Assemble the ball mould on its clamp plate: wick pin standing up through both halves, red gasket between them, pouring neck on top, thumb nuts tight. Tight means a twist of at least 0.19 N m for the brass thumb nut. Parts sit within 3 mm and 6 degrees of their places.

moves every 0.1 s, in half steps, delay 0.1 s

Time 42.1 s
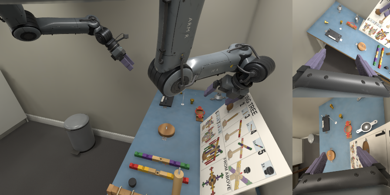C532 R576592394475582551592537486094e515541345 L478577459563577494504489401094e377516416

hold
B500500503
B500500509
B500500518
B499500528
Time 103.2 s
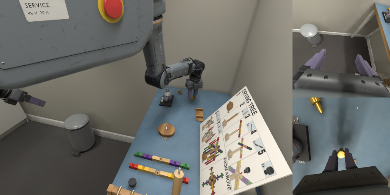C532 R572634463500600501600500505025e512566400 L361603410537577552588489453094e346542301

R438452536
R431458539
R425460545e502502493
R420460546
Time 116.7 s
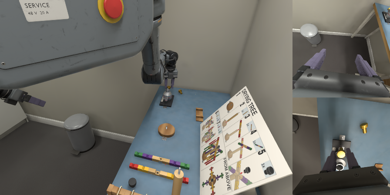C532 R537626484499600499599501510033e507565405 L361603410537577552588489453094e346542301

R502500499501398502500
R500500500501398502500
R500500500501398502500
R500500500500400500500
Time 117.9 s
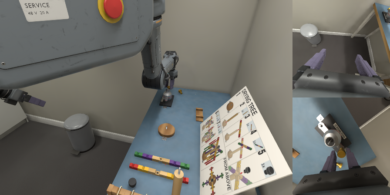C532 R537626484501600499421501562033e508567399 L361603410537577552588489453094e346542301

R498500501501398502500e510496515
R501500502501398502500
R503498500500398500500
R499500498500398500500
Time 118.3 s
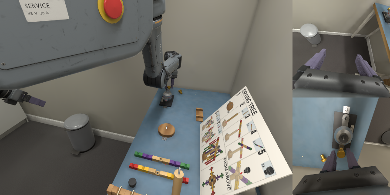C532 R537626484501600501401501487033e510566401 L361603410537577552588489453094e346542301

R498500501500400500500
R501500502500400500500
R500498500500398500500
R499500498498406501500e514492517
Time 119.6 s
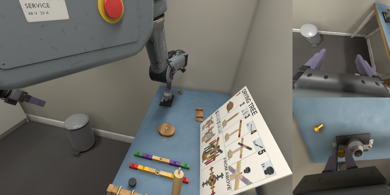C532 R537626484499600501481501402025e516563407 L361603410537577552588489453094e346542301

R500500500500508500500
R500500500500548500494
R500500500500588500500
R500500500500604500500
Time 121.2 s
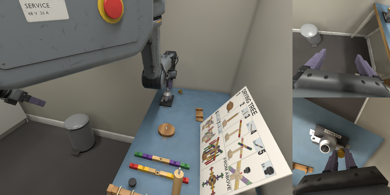C532 R537626484501600499480501598025e507567399 L360603410537577552588489453094e346542301

R500500500501608502500
R500500500501608502500
R500500500500608500500
R500500500500608500500
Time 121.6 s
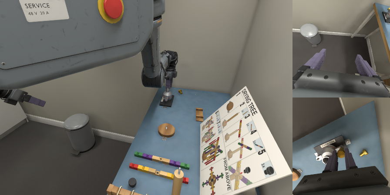C532 R537626484500600499559501580025e507567401 L361603410537577552588489453094e346542301

R500500500500606500500
R500500500500606500500e496496517
R500500500500608500500
R500500500500608500500
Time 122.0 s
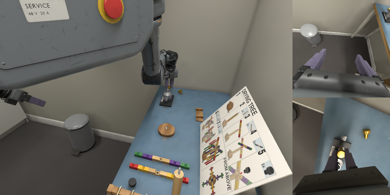C532 R537626484499600500599501511025e506565405 L361603410537577552588489453094e346542301

R500500500500608500500
R500500500501608502500e485488529
R500500500501608502500e486490523
R500500500500608500500
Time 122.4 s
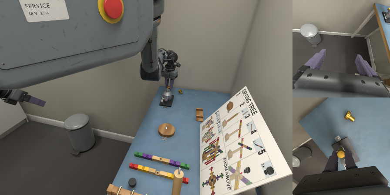C532 R537626484499600501574501433025e505563411 L360603410537577552588489453094e346542301

R500500500500600500500
R500500500500560500500
R500500500500520500500
hold
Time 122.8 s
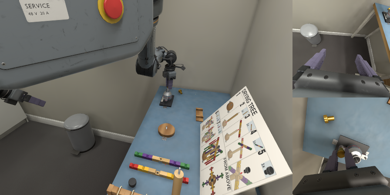C532 R537626484500600501525501403025e500560418 L360603410537577552588489453094e346542301

hold
R500500500500498500510
R500500500500498500508
hold
hold
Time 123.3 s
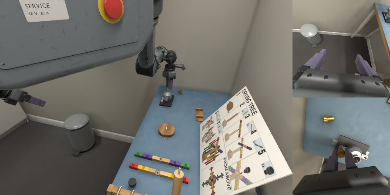C532 R537626484500600501525501403025e500560418 L361603410537577552588489453094e346542301

hold
hold
R500500500500476500500e512508484
R500500500500432500500
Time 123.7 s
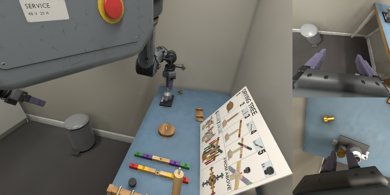C532 R536626485500600501528501404033e500560418 L360603410537577552588489453094e346542301

R502502499500404500500
R500500500501396502500
R499500498501396502500
R499500498500396500500
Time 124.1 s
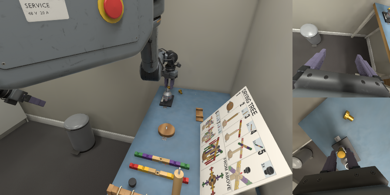C532 R537627484499600500584501446033e505563411 L361603410537577552588489453094e346542301

R500500500500396500500
R501500502501396502500
R500500500501396502500
R500500500500396500500
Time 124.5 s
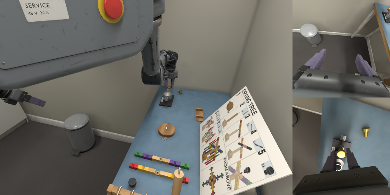C532 R537627484499600500597501524033e506565405 L361603410537577552588489453094e346542301

R500500500500396500500
R500500500501396502500
R500500500501396502500
R500500500500396500500
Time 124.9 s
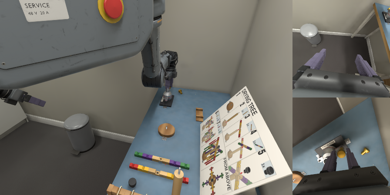C532 R536627484499600499550501587033e507567401 L361603410537577552588489453094e346542301

R501500502500396500500
R500500500500394500500
R500500500501396502500
R500500500501396502500
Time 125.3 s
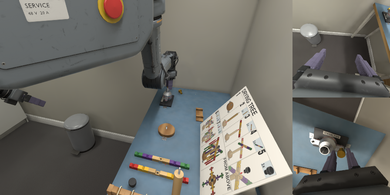C532 R537627484501600499471501596033e507567399 L361603410537577552588489453094e346542301

R500500500500396500500
R500500500500396500500
R500500500500396500500
R500500500500396500500
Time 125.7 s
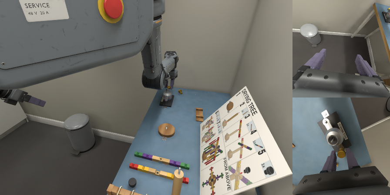C532 R537627484501600500411501545033e508567399 L361603410537577552588489453094e346542301

R500500500500396500500e513494518
R500498503500394500500
R501498502500394500500
R500500500498396501500
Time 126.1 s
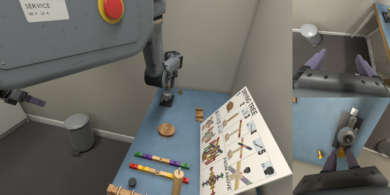C532 R537626484501600501406501466033e511566402 L361603410537577552588489453094e346542301

R500500500498396501500
R500500503500396500500
R500500500500420500500
R500500497500462500500
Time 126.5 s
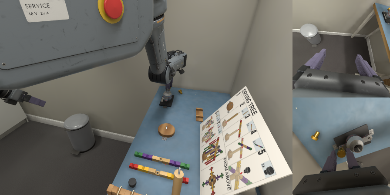C532 R537626484501600501457501410033e515564406 L361603410537577552588489453094e346542301

hold
hold
R500500503500502500488
hold
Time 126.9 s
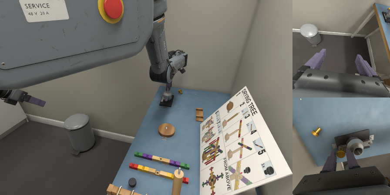C532 R537627484500600501466501406033e516564406 L361603410537577552588489453094e346542301

R500500500
hold
hold
hold
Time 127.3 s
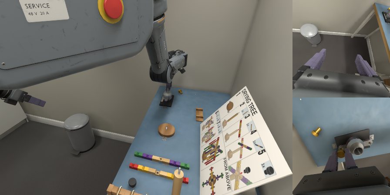C532 R537627484500600501465501406025e516563406 L361603410537577552588489453094e346542301

R500500500500524500500
R500500500500570500494
R500500500500600500500
R500500500500608500500
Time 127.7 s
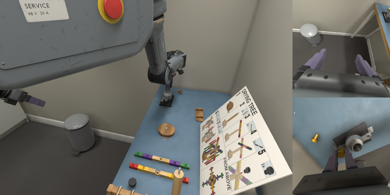C532 R537627484501600501435501424025e514564405 L360603410537577552588489453094e346542301

R500500500501608502500
R500500500501608502500
R500500500500608500500
R500500500498608501500
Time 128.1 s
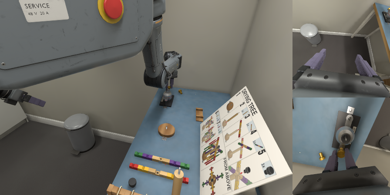C532 R537627484501600500400501497025e510566401 L360603410537577552588489453094e346542301

R500500500501608502500
R500500500500606500500
R500500500500606500500
R500500500500608500500
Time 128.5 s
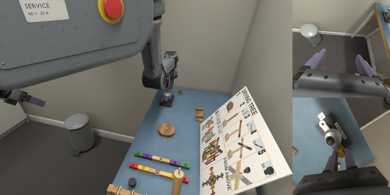C532 R537627484501600499430501572025e508567399 L360603410537577552588489453094e346542301

R500500500500608500500
R500500500500608500500
R500500500500608500500
R500500500500608500500
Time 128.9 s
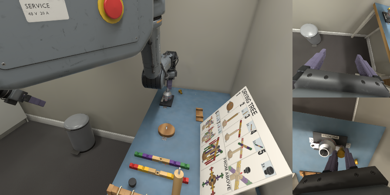C532 R537627484500600499506501600025e507567399 L360603410537577552588489453094e346542301

R500500500500608500500
R500500500500608500500
R500500500500608500500
R500500500500608500500e496496511
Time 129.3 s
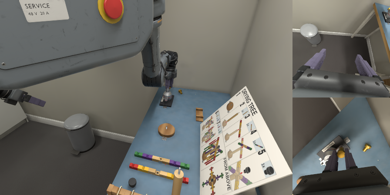C532 R537627484499600499578501562025e507566402 L360603410537577552588489453094e346542301

R500500500500606500500
R500500500500606500500
R500500500500608500500
R500500500500608500500
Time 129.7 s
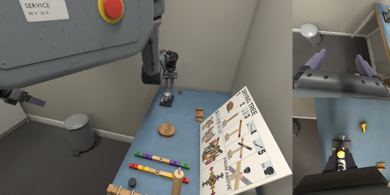C532 R537627484499600500599501485025e506565406 L360603410537577552588489453094e346542301

R500500500500608500500
R500500500502608499500
R501500502502608499500e475484538
R501500502501608502500
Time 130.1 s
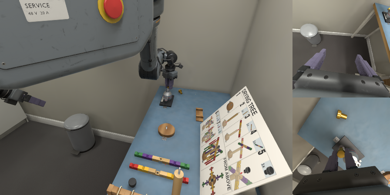C532 R536627484500600501555501416025e503562413 L360603410537577552588489453094e346542301

R500500500501582502500
R500500500500538500500
hold
hold
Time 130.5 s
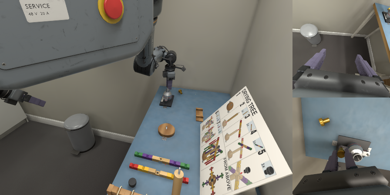C532 R536627484500600501509501400025e498559420 L361603410537577552588489453094e346542301

R500500500500498500510
R500500500500498500508
R500500500500500500500
hold
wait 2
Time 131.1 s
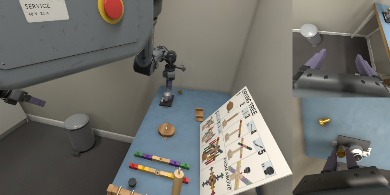C532 R537627484500600501510501400033e498559420 L361603410537577552588489453094e346542301

R500500500500492500500
R500500500500454500500e521512479
R503498500500414500500
R503500497500396500500
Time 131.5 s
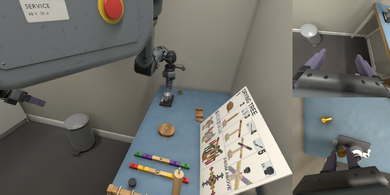C532 R536627485499600501524501403033e499560418 L360603410537577552588489453094e346542301

R500500500500392500500
R497500500501392502500
R499500498501394502500
R500500500500394500500
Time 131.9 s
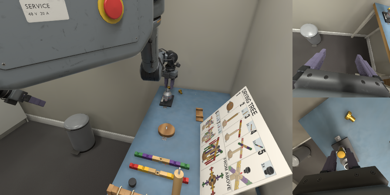C532 R537627484499600500588501452033e505564410 L360603410537577552588489453094e346542301

R500500500500394500500
R500500500501394502500
R500500500501394502500
R502500499501394502500
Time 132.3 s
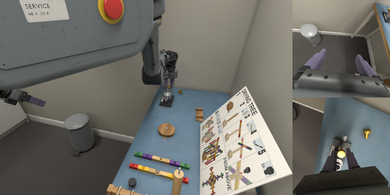C532 R536627484499600499595501531033e507566404 L361603410537577552588489453094e346542301

R500500500500396500500
R500500500500394500500
R500500500501394502500
R500500500501394502500
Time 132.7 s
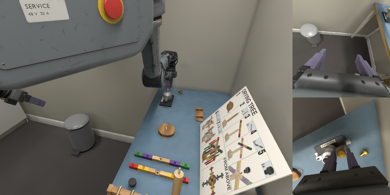C532 R537627484500600499542501591033e507567401 L361603410537577552588489453094e346542301

R500500500500394500500
R501500502500394500500
R500500500501394502500
R500500500501394502500
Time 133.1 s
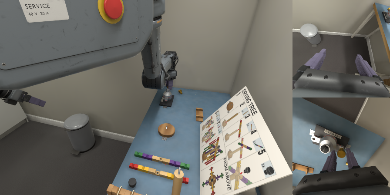C532 R537627484501600499462501592033e507567399 L361603410537577552588489453094e346542301

R498500501500394500500
R500500503500394500500
R500500500500394500500e512494514
R500500500500394500500
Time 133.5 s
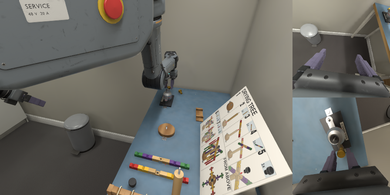C532 R537627484501600500406501535033e508567399 L361603410537577552588489453094e346542301

R501500502500394500500
R500500500500394500500
R500500500500394500500
R500500500498394501500
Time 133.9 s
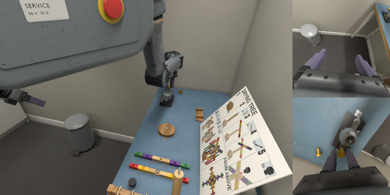C532 R537627484501600501411501455033e512566402 L360603410537577552588489453094e346542301

R500500500498402501500
R498498501500440500500
R500500500500480500500
hold
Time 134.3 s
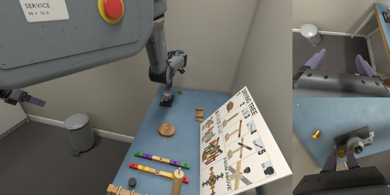C532 R537627484501600501458501409033e516564406 L361603410537577552588489453094e346542301

R500500500500502500488
hold
hold
hold
